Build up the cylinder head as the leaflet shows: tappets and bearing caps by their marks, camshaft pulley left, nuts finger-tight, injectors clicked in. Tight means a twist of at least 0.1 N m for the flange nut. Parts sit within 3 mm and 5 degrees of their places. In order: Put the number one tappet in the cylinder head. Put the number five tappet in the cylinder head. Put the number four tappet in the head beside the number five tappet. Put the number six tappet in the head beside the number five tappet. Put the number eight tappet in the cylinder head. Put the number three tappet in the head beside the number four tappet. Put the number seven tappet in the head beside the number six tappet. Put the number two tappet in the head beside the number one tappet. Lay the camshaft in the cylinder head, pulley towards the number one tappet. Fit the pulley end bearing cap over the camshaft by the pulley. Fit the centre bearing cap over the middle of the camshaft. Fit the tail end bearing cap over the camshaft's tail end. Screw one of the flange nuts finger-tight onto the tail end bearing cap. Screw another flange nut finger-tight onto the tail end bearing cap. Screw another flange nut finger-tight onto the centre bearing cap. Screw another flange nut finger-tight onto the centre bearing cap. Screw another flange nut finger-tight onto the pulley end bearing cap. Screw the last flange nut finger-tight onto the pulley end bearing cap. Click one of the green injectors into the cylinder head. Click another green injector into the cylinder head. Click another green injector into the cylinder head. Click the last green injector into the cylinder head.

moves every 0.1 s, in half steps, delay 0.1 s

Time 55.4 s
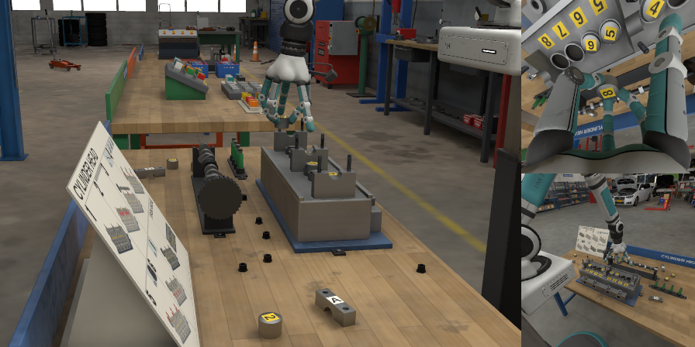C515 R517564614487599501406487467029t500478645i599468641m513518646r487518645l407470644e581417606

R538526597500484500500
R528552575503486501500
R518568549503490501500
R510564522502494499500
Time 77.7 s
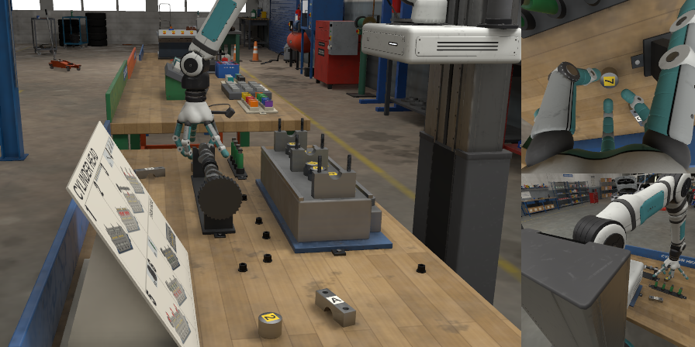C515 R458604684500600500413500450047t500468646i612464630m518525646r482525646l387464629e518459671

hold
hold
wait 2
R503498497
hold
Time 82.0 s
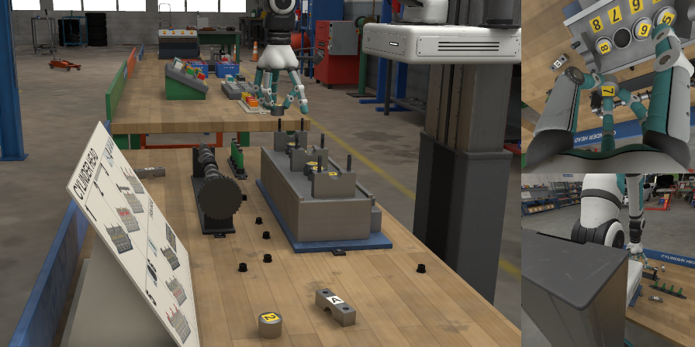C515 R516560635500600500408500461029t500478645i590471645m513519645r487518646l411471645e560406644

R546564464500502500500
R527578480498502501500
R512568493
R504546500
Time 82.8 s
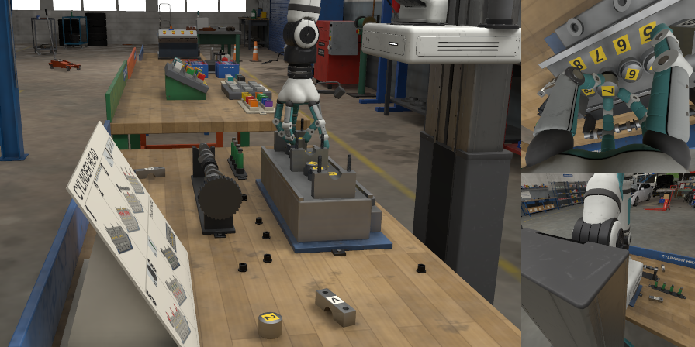C515 R527579626500600500407500462029t500478645i589471645m513519645r487518646l409473645e547417633

Ri507498496l493497496
Ri509497495l490496494
Ri510497494l489496493
Ri509497494l489496492
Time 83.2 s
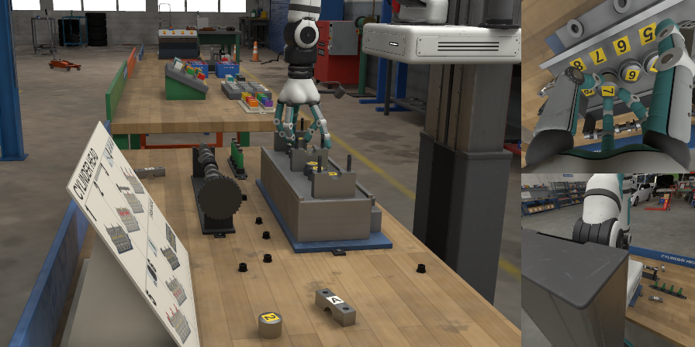C515 R527579626500600500407500462029t500478645i595469642m513519645r487518646l402471641e547417633

Ri508498494l491497493
Ri508498494l491497493
Ri508498494l494498495
Ri508497493
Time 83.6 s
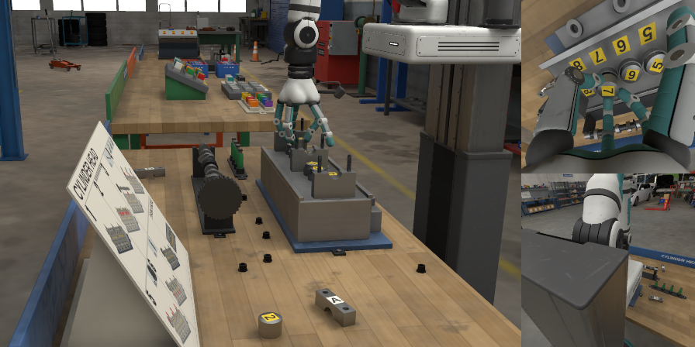C515 R527579626500600500407500463029t500478645i605466635m513519645r487518646l391467633e547417633

hold
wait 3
R501498504
hold
R501498504
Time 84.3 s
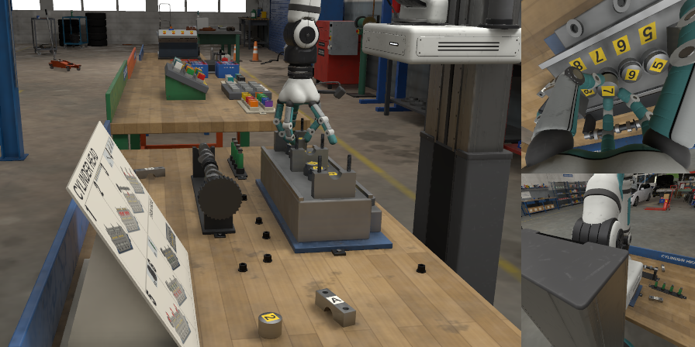C515 R527579626500600500407500463029t500478645i611464629m513519645r487518646l389466631e547417633

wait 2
R501504504
R501510504
R501516504
R501518504
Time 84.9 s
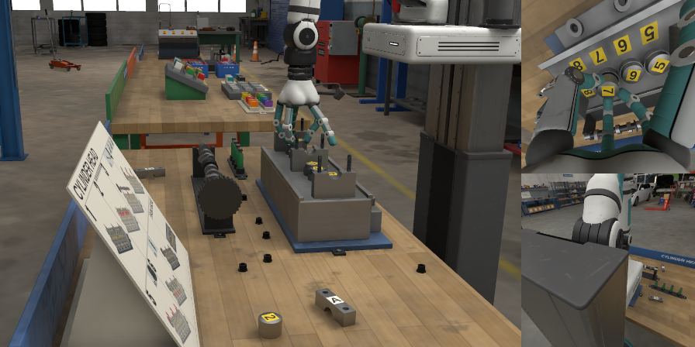C515 R527581626500600500407500463029t500478645i611464629m513519645r487518646l389466631e546418633

R501518502
R503514501
R503506501
hold
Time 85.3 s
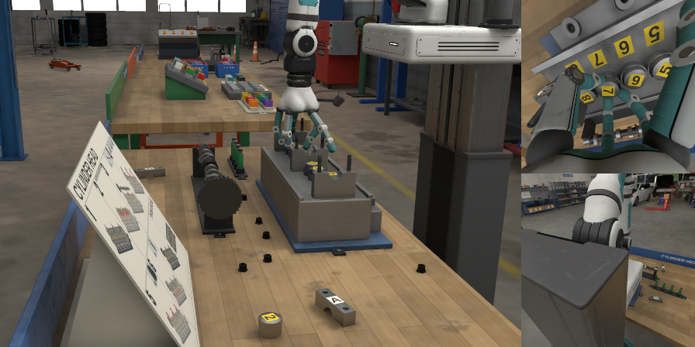C515 R526585626500600500407500463029t500478645i611464629m513519645r487518645l389466631e542422632

Rr506492496
hold
Rt500513493m493490494r504494497
Rt500504498m498496498r502498499
R501502504t500499500m501500500r501500500
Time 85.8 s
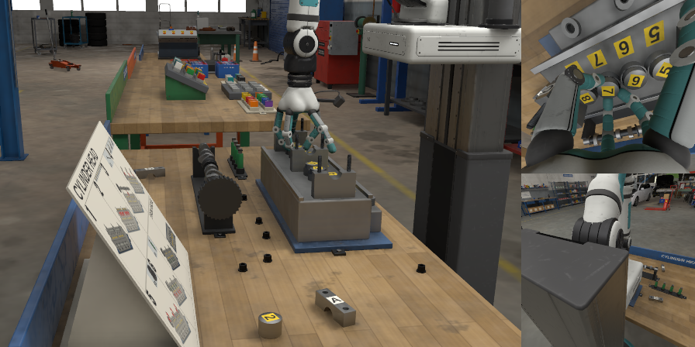C515 R527585626500600500407500463029t500478645i611464629m513519645r486518645l389466631e542422632

Rr500501500
Rt500500499m500501500
Rt500500499r499502501
Rt500498500m501503500r497503501
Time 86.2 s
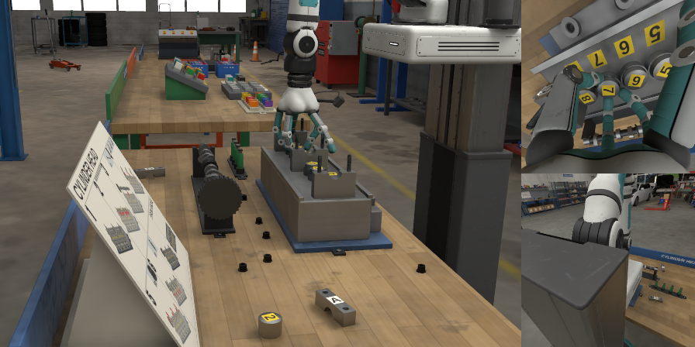C515 R527585626500600500407500463032t500476645i611464629m515520646r487518645l389466631e542422632

Rt500498500r496504501
Rt500498500r496504501
Rm501501500r498503500l499499500
R503494501t500498501i501500500m501501501r499502501l499498499
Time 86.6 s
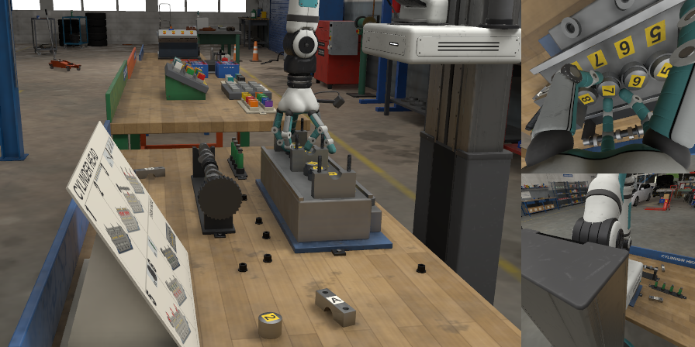C515 R527585626500600500407500463038t500473645i611464629m516522646r484522646l389466631e542422632

R503482501t500498501i500500501m501502501l499498499
R501466502t500497501i500500501m501502501
R501442502i501500500r500501500
R503424503m501501500l500499500
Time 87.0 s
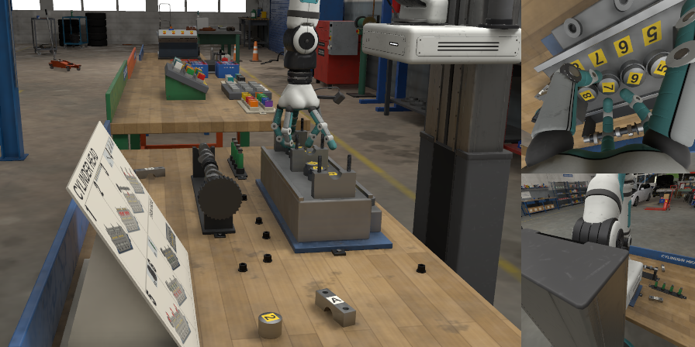C515 R526582626500600500407500463042t500471646i612463629m517524646r482524647l387464630e545419633

R503418503
R501422504
R499440503
R501460502
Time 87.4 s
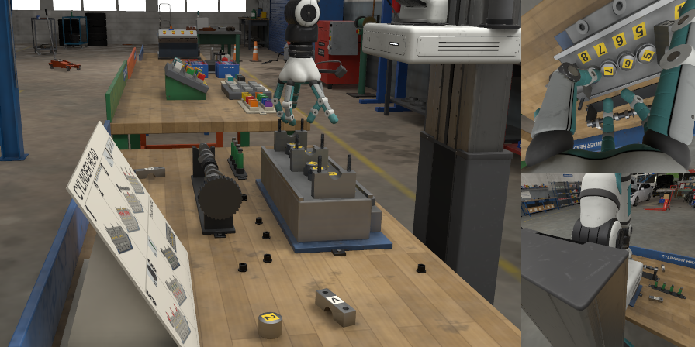C515 R527565626500600500407500463044t500470646i612464630m518525646r483524646l387463629e561407639

R501480502
hold
R501500502
hold
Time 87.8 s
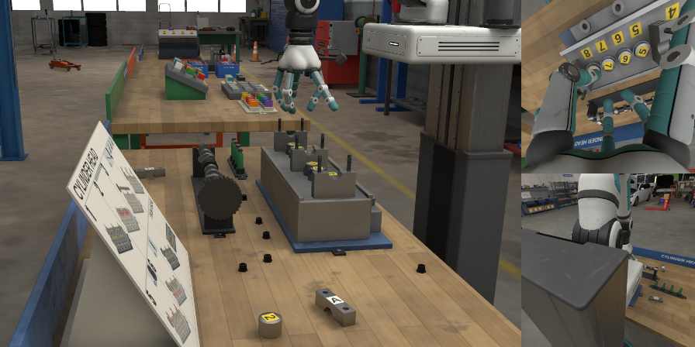C515 R527560626500600500407500463045t500470646i612464630m518525646r483524646l387463629e566404641

hold
hold
B500502500
B498507500
B497514500
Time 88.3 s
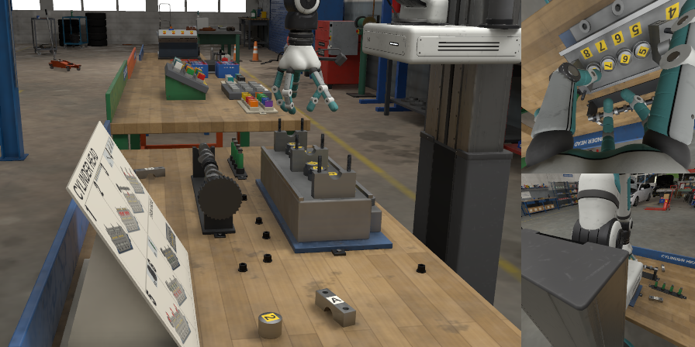C515 R527560626500600500407500463045t500470646i612464630m518525646r483524646l387463629e566404640

B495522500
B494529500
B492535500
B491541500
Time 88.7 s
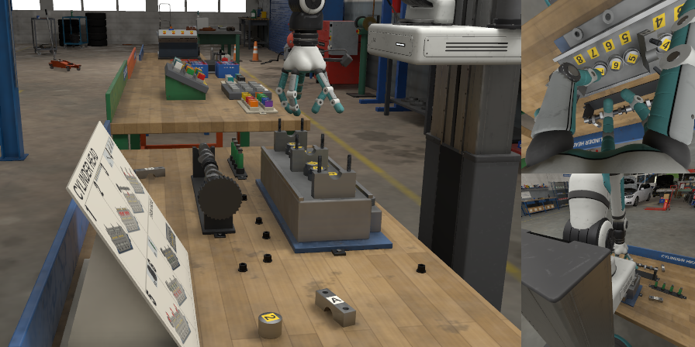C515 R530560618500600500407500463045t500470646i612464630m518525646r483524646l387463629e569404632

B490546500
B489549501
B488552501
B488554500
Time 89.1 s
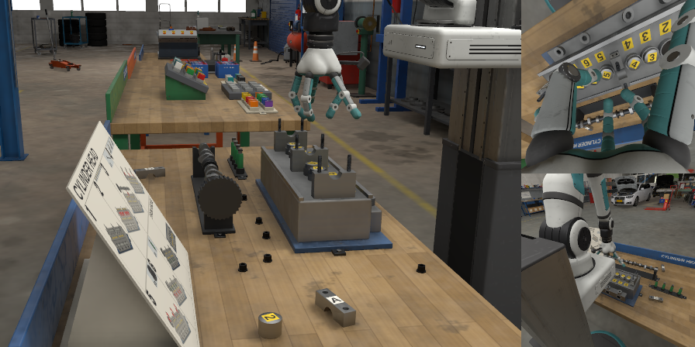C515 R536560602500600500407500463045t500470646i612464630m518525646r483524646l387463629e576404614

B488555500
B488555500
B488553500
B488551500
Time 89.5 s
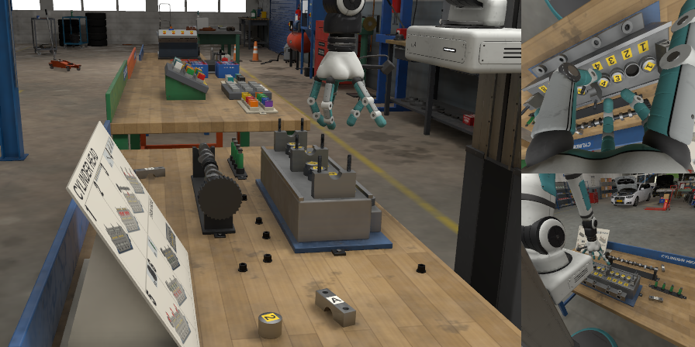C515 R546560577500600500407500463045t500470646i612464630m518525646r483524646l387463629e585404591

B489548501
B490544501
B492538500
B493532500
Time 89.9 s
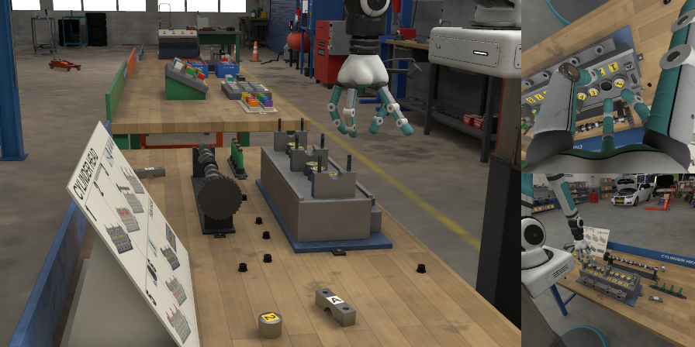C515 R555560557500600500407500463045t500470646i612464630m518525646r483524646l387463629e594404572

B494526500
B496519500
B498511500
hold
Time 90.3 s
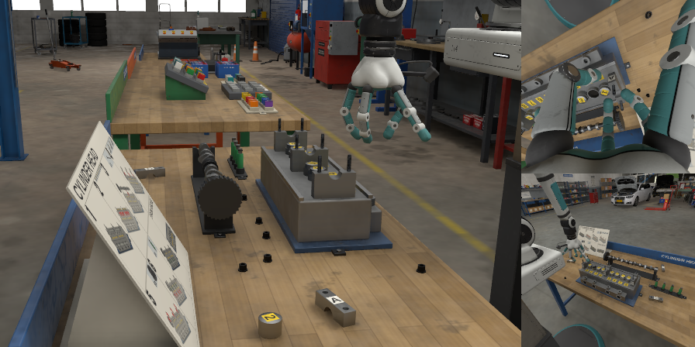C515 R559560546500600500407500463045t500470646i612464630m518525646r483524646l387463629e598404561

hold
hold
hold
hold
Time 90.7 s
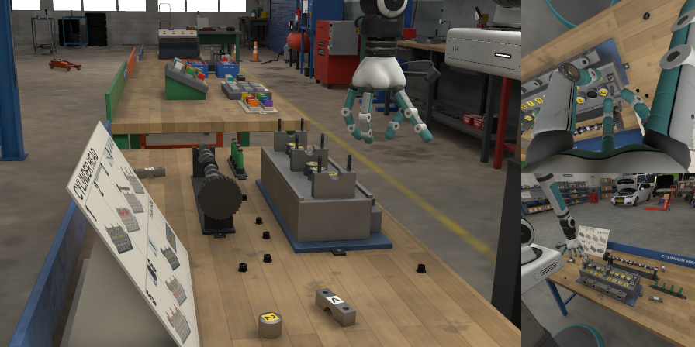C515 R559560546500600500407500463045t500470646i612464630m518525646r483524646l387463629e598404560

R501484497t500499500m501501500r499501500
R495470493
R483478470
R469500443
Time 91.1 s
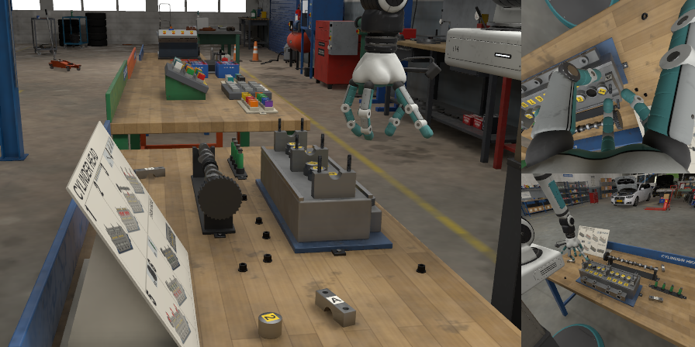C515 R559557544500600500407500463046t500469646i612464630m518525646r482525646l387463629e601403560

R457522424
R450534416
R450540416
R452540415
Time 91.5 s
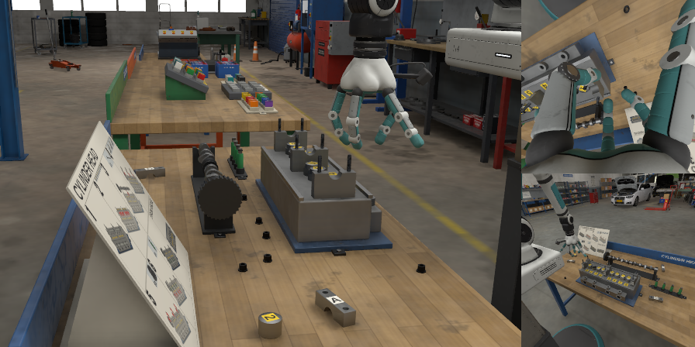C515 R550561529500600500407500463047t500469646i612464630m518526646r482525646l387463629e593408552

R455540417
R455540417498502501500
R452540415
R452540415
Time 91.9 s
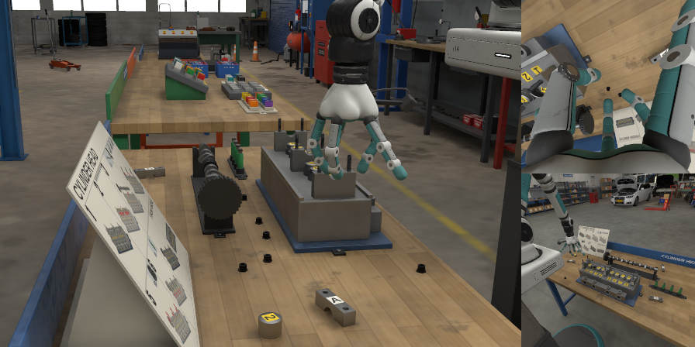C515 R540570510500600501407501463047t500469646i612464630m518526646r482525646l387463629e583420539

R452540415
R452540415
R452540415
R453540417
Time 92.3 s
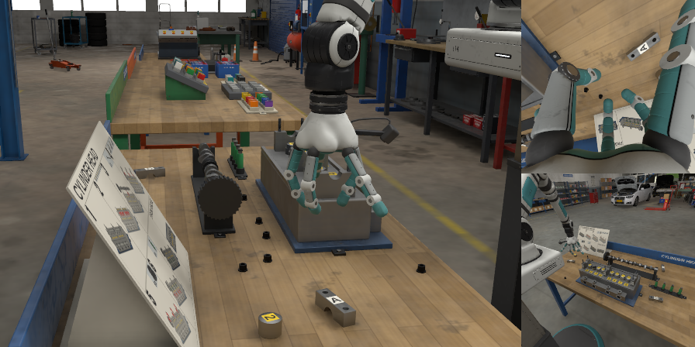C515 R529579491501600500407501463047t500469646i612464630m518526646r482525646l387463629e576434528

R455540416
R453542417
R452542415
R453542419
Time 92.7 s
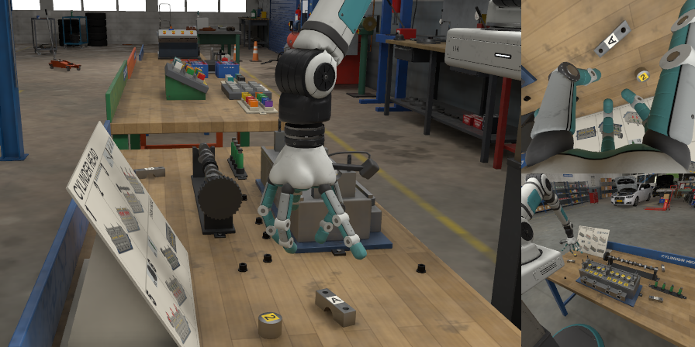C515 R520587475501600501407501463047t500469646i612464630m518526646r482525646l387463629e571452519

R461546427
R467550440
R477546461499502503500
R490538484
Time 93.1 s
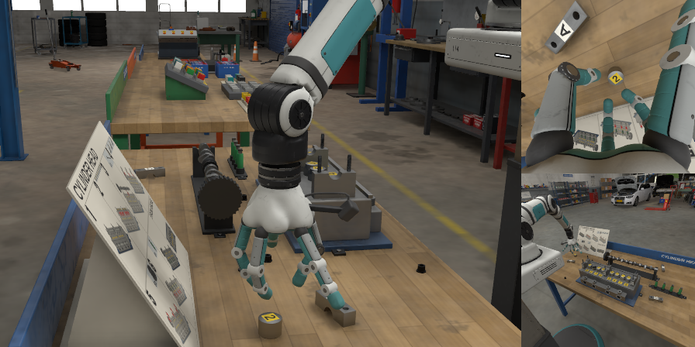C515 R509599456501600501407501463047t500469646i612464630m518526646r482525646l387463629e569475512

R497522497
hold
R501498502
hold
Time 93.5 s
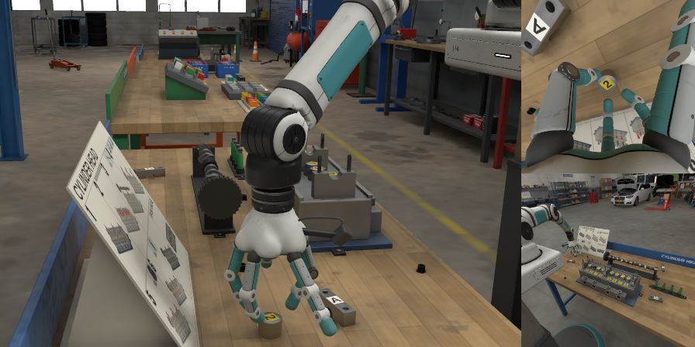C515 R508605454500600500407500464047t500469646i612464630m518526646r482525646l387463629e569484512

hold
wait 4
R501508504
R501520504t500503500m498497500r502497500
R502524506t500507500m496494500r504494500
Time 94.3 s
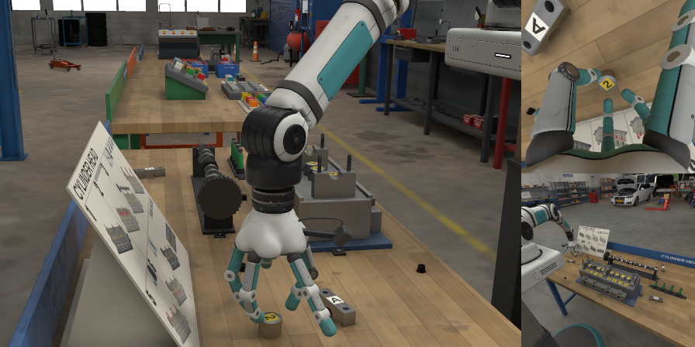C515 R508606454500600500407500464047t500469646i612464630m518526646r482525646l387463629e569484512

R501516504t500509500m494492500r506492500
R501508504t500504498i499500500m497496498r503496498
Rt500499500i501500499m500499500r500499500
Rt500503499i501500499m498497499r502497499
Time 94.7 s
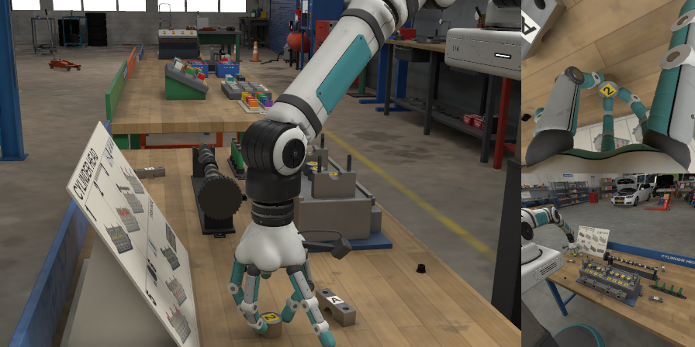C515 R508610455500600500407500464032t500476646i612464630m514520647r486520647l387463629e569488512

Rt500512496i500500499m493491496r507491496l502501502
Rt500520490i497501503m489486491r511485491l506502505
R501492502t500520489i494502505m489485490r511485490l507502506
R501474504i494502504r511485490l506502505
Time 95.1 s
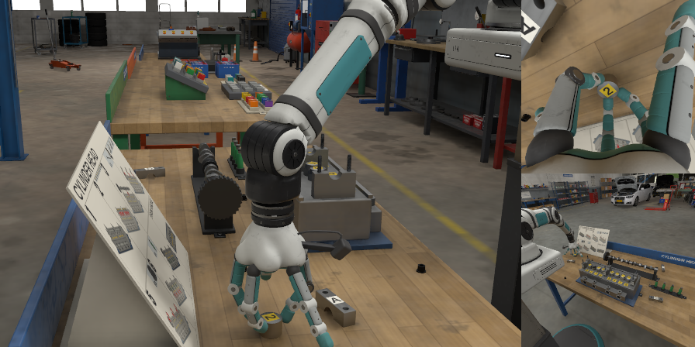C515 R508610455500600500407500464029t500478646i608465634m513518646r487519646l389464631e569488512

R503450508i495501504l506502505
R507424519500504500500i494502504l506502505
R511408536500506500500i494502504m490486491l506502504
R516406556499506498500i497501502
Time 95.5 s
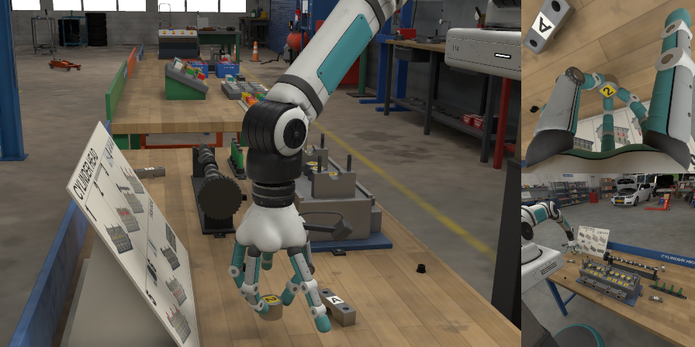C515 R508601456500600500406500465029t500478646i602467638m513518646r487518646l397466637e569477512

R520416573499508498500
R524430583500508500500l504501503
R525440591502508499500l506502503
R527450597502508499500l504501502
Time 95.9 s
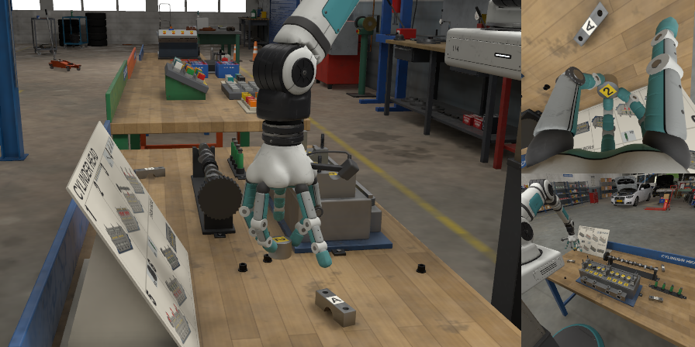C515 R512583470500600499405499470029t500478646i596469643m513518646r487518646l401468640e570452520

R526456601502510499500l500501500
R529460602502510499500l502501501
R529462602499510498500
R529464602499510498500
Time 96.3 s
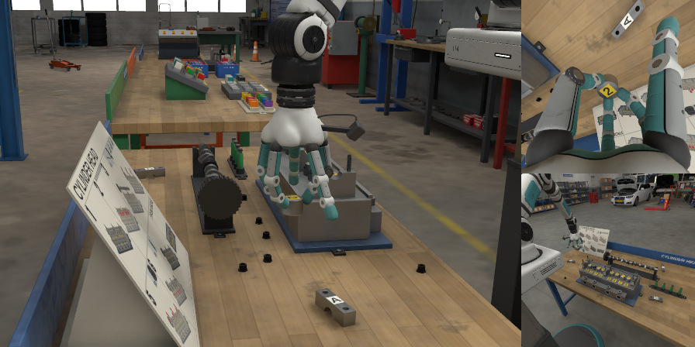C515 R517574491499600500403499477029t500478646i596469642m513518646r487518646l405469643e573435530

R527462603502512499500
R526462601502512499500l502500501
R528462600502510499500
R529464602500510500500
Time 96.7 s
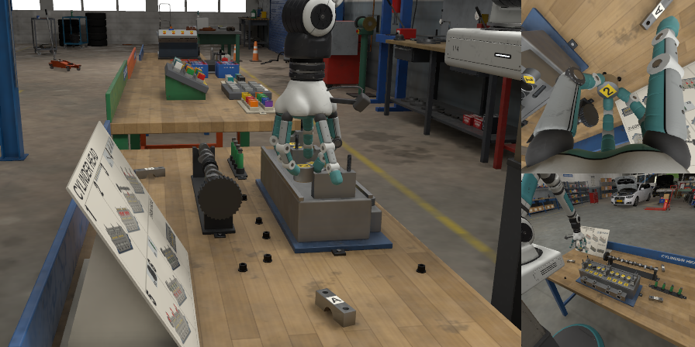C515 R523566513500600499401500485029t500478646i596469642m513518646r487518646l408470644e578422543

R528466605500510500500
R528470605502510499500
R528476605502510499500
R530490606502510499500
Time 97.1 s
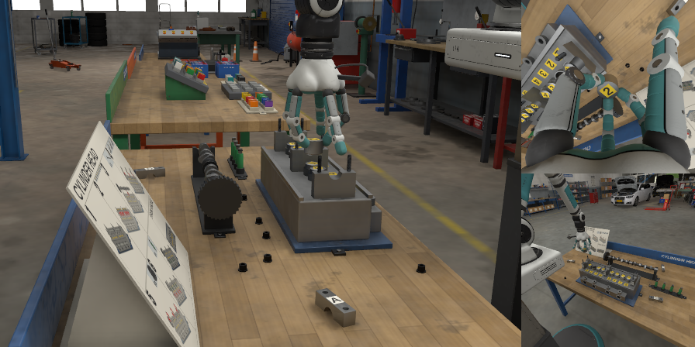C515 R529559535500600499400500492029t500478646i597469642m513518646r487518646l409470645e584413555

R530504604502508499500
R526528595500506500500
R522550584500506500500
R515572558502506499500
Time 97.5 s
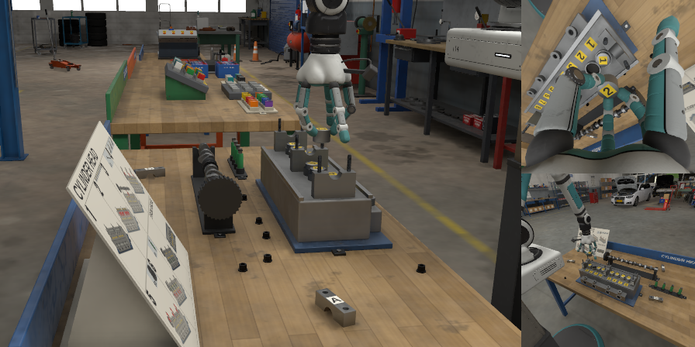C515 R534561556500600499400500499029t500478646i597469642m513518646r487518646l409470645e586410565

R510580533502506499500
R505568513
R504546505
R503522503
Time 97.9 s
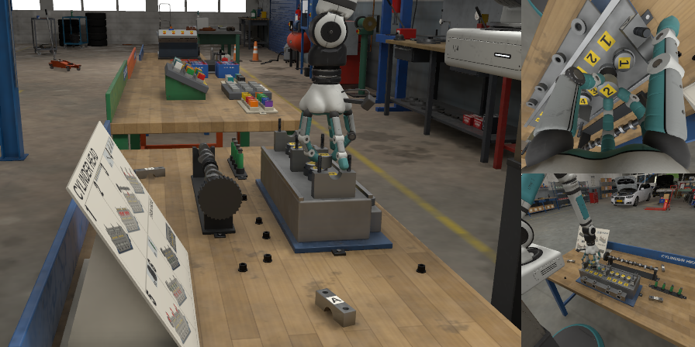C515 R536577565501600500400501502029t500478646i597469642m513518646r487518646l409470645e574419568

hold
hold
Rt500514493m493490495r507489494l501501500
Ri507498495m493491495l495499496
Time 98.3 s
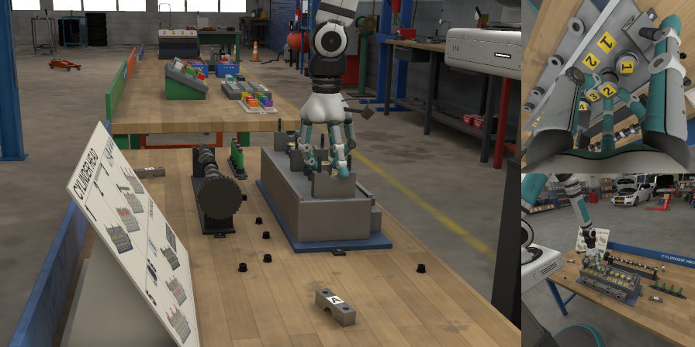C515 R537580565500600500400500502029t500478646i598468641m513518646r487518646l409470645e572421568

Ri509497493l493498495
Rl490496494
Ri507498494l489496493
Ri506498495l489496493
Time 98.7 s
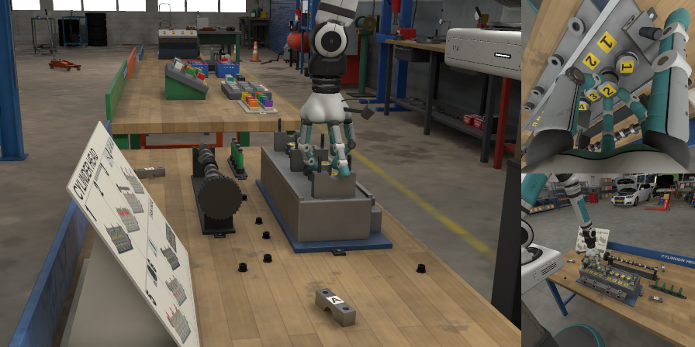C515 R537580565500600500400500502029t500478646i603467638m513518646r487518646l404469641e572421568

Rl491497493
Ri506498495l493498494
Rl495499495
hold
